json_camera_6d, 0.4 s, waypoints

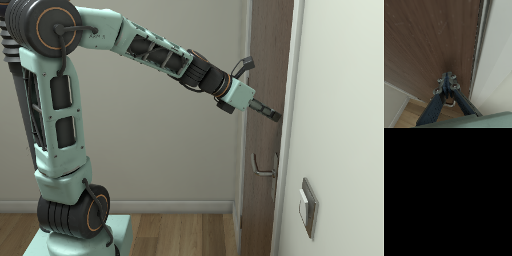R 218 -35 966, 78 37 51, 39 36 -85, 0. Camera 1584, -2 -91 -42
{"arm": {"position": [0.218, -0.035, 0.966], "rotation": [0.492, -0.860, -0.136, 0.388, 0.356, -0.850], "gripper": 0.000}}

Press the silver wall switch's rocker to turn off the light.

{"arm": {"position": [0.173, -0.002, 0.920], "rotation": [0.540, -0.826, -0.160, 0.304, 0.369, -0.878], "gripper": 0.005}}
